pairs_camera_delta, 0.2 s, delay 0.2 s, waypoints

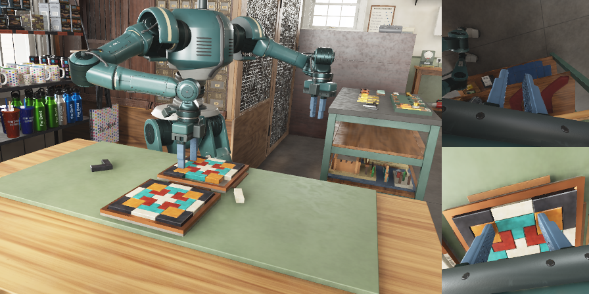R -98 39 1090, -4 95 29, 38 -26 89, 68. L 353 -120 1354, -4 96 29, 65 25 -72, 24. Base. Camera 403, 5 -96 -29

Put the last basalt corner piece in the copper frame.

R: position x=-6 y=-15 z=-5 rotation rx=-0.2 ry=-0.5 rz=-0.3 grip=+2 | L: position x=+0 y=+0 z=+0 rotation rx=+0.1 ry=+0.4 rz=-0.3 | base forward=+0 left=+0 turn_left=+0.0
